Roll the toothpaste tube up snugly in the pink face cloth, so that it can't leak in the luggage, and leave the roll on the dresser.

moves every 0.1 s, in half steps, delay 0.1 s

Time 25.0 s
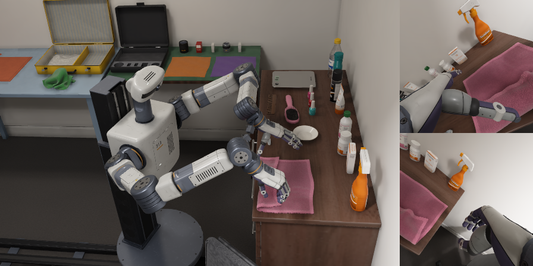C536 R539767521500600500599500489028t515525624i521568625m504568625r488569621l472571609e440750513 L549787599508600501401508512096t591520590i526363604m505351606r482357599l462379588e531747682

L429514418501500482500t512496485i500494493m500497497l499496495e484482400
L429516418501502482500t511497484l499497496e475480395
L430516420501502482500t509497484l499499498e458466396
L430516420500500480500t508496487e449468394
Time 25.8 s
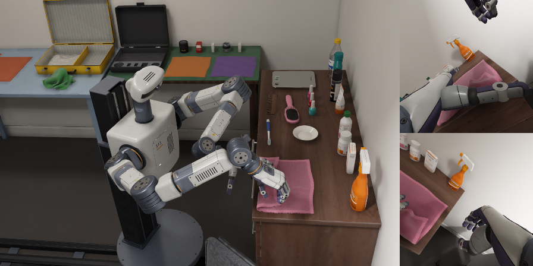C536 R539767521500600500599500489028t515525624i521568625m504568625r488569621l472571609e440750513 L520797567536593502407536513096t617506555i526356597m505347602r482355597l461377585e517744639

L474560496499500492500t504495485l500499498e512576464
L488534503t503497484l500500501e511548486
L496510502l501502502
hold
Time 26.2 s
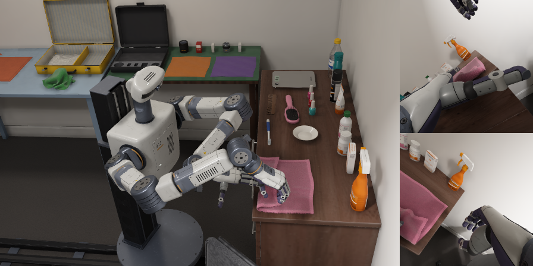C536 R539767521500600500599500489028t515525624i521568625m504568625r488569621l472571609e440750513 L515807566541591501409540513096t623495537i526356597m505347602r482355597l461375583e519755634

Ll500499499
L503502501l499496495
L501514502l499497496
L500528500
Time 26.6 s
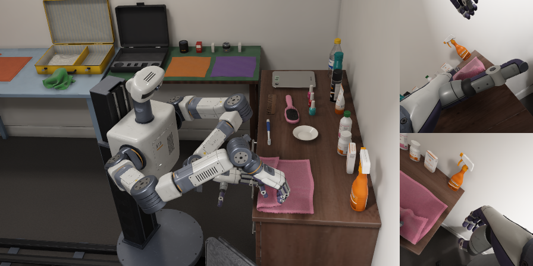C536 R539766521500600500599500489028t515525624i521568625m504568625r488569621l472571609e440750513 L516808566541591501409540513096t623493535i526356597m505347602r482355597l461375583e519755634

L499534498l500501501
L504532498l501502502
L519522498
L536512497500500500500
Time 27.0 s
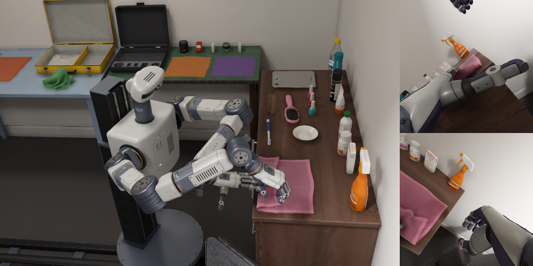C536 R539766521500600500599500489028t515525624i521568625m504568625r488569621l472571609e440750513 L516814565542591501410541513096t623494535i526356597m505343597r482355596l462377585e520759634

L547506497
L550506495
L549508496
L549508496
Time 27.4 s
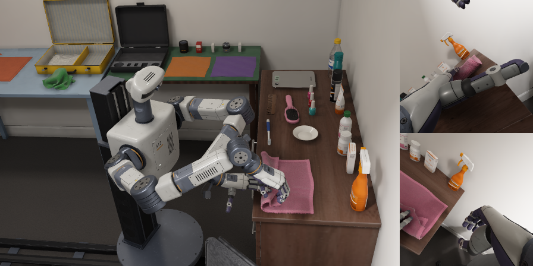C536 R539767521500600500599500489028t515525624i521568625m504568625r488569621l472571609e440750513 L526814564543590502410542513096t623494534i526356596m505345600r482352593l462377584e523759637

L549508496
L550508495r500502503
L549508496l499503504
L549510496
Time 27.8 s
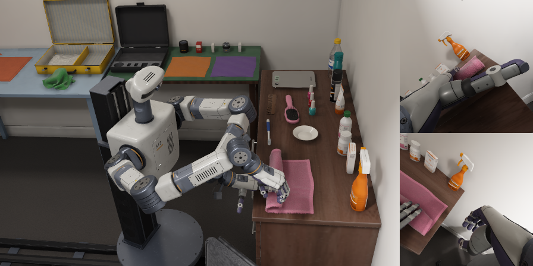C536 R539766521500600500599500489028t515525624i521568625m504568625r488569621l472571609e440750513 L536815563543590502410542513096t623494534i526356596m505347601r482354596l462374581e525761640

L546508495
L546506495
L546506495
L544508496
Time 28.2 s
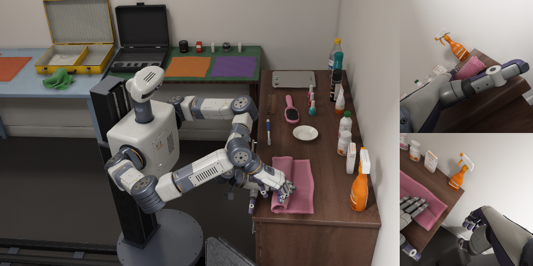C536 R539766521500600500599500489028t515525624i521568625m504568625r488569621l472571609e440750513 L546816562542591502410541513096t623494534i526356596m505346601r482355597l462376584e527763642

L528506499
L512506501
hold
hold
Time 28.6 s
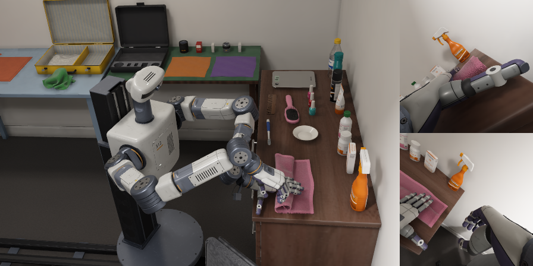C536 R539766521500600500599500489028t515525624i521568625m504568625r488569621l472571609e440750513 L550816562542591502410542513096t623494534i526356596m505346601r482355597l462376584e527763643

hold
L499480503
L488458503500500504500e496472506
L459456505e491468500
R498500501 L426470506e486476489
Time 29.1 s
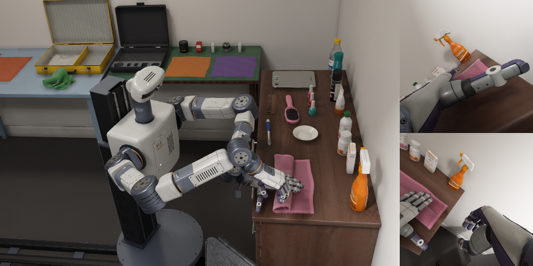C536 R539767521500600500599500490028t515525624i521568625m504568625r488569621l472571609e440750513 L548810562541591502409540513096t623495534i526356596m505347601r482355597l462376585e526759644

L422486506
L437496506
L467500504
L489500500
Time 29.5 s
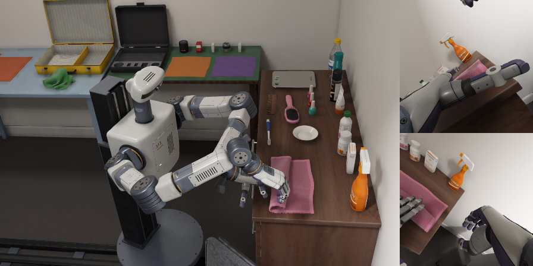C536 R539767521500600500599500489028t515525624i521568625m504568625r488569621l472571609e440750513 L533808563541591501409540513096t623495534i526356596m505347602r482355598l462377585e524757641

hold
hold
L498502501
L488510503
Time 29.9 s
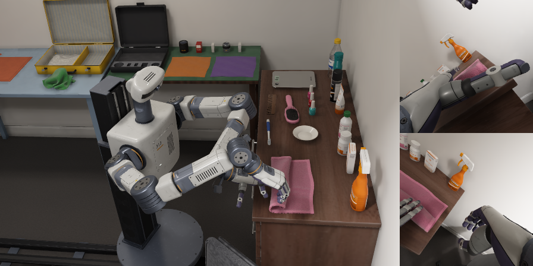C536 R539767521500600500599500489028t515525624i521568625m504568625r488569621l472571609e440750513 L533808563540591502409540513096t623495534i526356596m505347602r482355598l462377585e524757640

L479520503
L483528501
L497532499
L517526499
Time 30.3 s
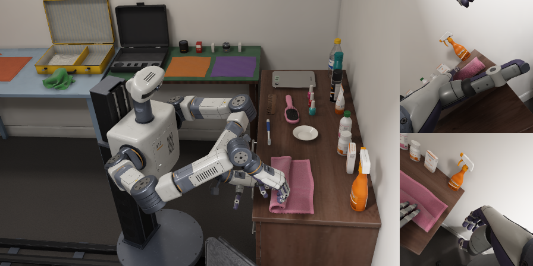C536 R539767521500600500599500489028t515525624i521568625m504568625r488569621l472571609e440750513 L530812564541591502409540513096t623495534i526356596m505346601r482355597l462377585e524760639

L534518498
L544512496
L548508494
L547508497
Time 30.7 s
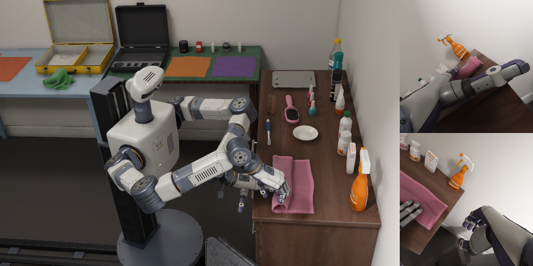C536 R539767522500600500599500489028t515525624i521568625m504568625r488569621l472571609e440750513 L537814563542591502410541513096t623495534i526356596m505344599r483352594l462376584e525762641

L547510497
L548510499
L549512498
L549512498
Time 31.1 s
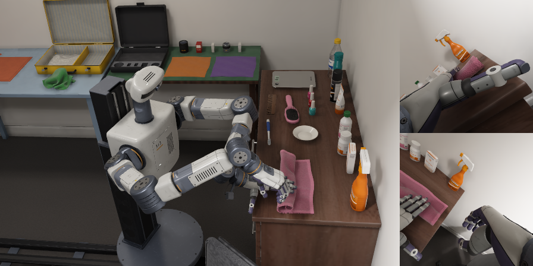C536 R539766521500600500599500489028t515525624i521568625m504568625r488569621l472571609e440750513 L546814562542591502410541514096t623495534i526356596m505347601r483354596l462373580e527763642

L548510499
L545512498
L547510497
L547510497
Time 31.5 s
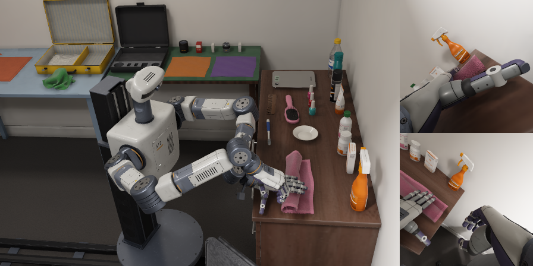C536 R539767522500600500599500489028t515525624i521568625m504568625r488569621l472571609e440750513 L555815561541591503410541514096t623495534i526356596m505347601r483355597l462373581e528765644

L545510498
L545508498
L544508496
L547508497
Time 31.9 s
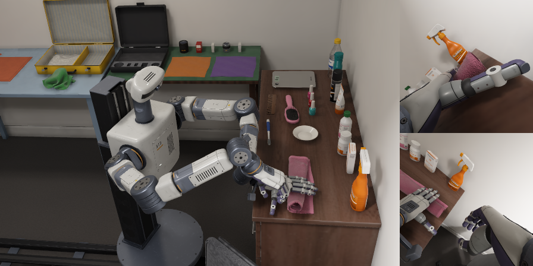C536 R539766522500600500599500489028t515525624i521568625m504568625r488569621l472571609e440750513 L565816560541591502409540513096t623495534i526356596m505347601r482355597l462376584e529767644

L544510496
L530510498
hold
L506510504
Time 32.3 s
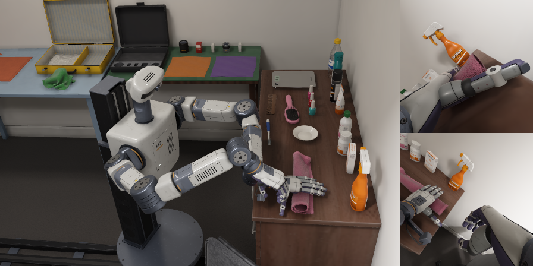C536 R539766522500600500599500489028t515525624i521568625m504568625r488569621l472571609e440750513 L571816559541591502410540513096t623495534i526356596m505347601r482355597l462376584e529768644

hold
hold
L502486504
L493464503
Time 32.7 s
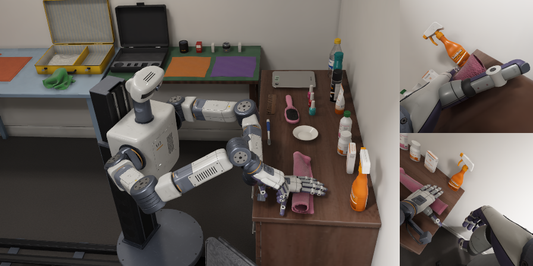C536 R539767521500600500599500489028t515525624i521568625m504568625r488569621l472571609e440750513 L571815559541591502409540513096t623495534i526356596m505347601r482355597l462376584e529768644

L466458506e498466510
L432466508
L408482510
L404496510
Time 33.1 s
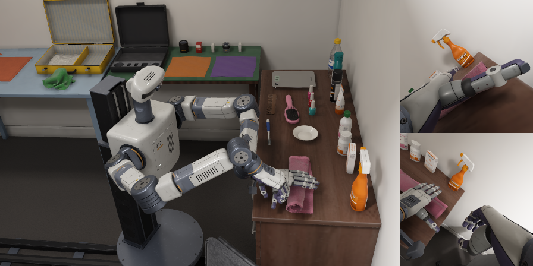C536 R539766522500600500599500489028t515525624i521568625m504568625r488569621l472571609e440750513 L558808561541591501409540513096t623495534i526356596m505347601r482355597l462377585e528762646

L416500507e490488487
L434500505e490488487
L464498503
L487500501
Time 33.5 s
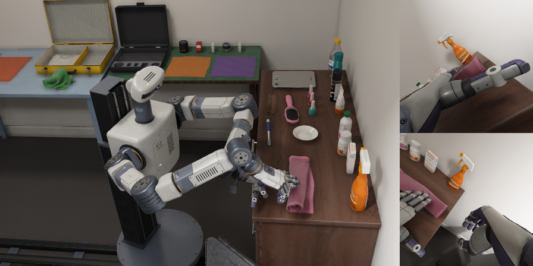C536 R539767521500600500599500489028t515525624i521568625m504568625r488569621l472571609e440750513 L544808562541591501409540513096t623495534i526356596m505347602r482355597l462377585e527760643

hold
hold
hold
L500506500
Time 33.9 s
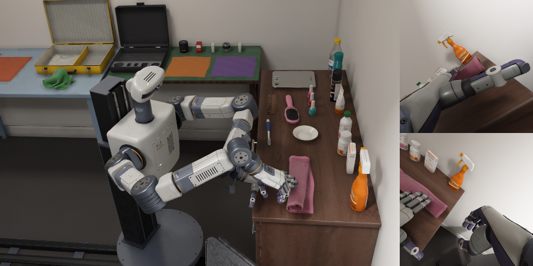C536 R539767522500600500599500489028t515525624i521568625m504568625r488569621l472571609e440750513 L544808562540591502409540513096t623495534i526356596m505347602r482355597l462377585e527760643

L500526500
L504540498
L521532497
L536518497
